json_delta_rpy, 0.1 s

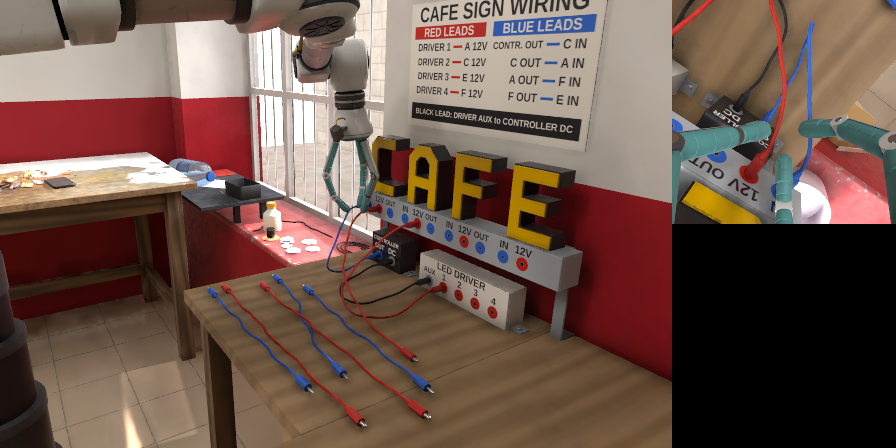R 684 29 142, 10 0 -100, -7 100 0, 27, tips 0 -20 200, 18 11 200, -16 9 200. Base. Camera 53 -809 433, 54 78 -30, 82 -57 0

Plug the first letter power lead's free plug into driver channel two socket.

{"arm": {"grip": 0.14, "index": {"index_x": -1.2, "index_y": -0.3, "index_z": -0.1}}}
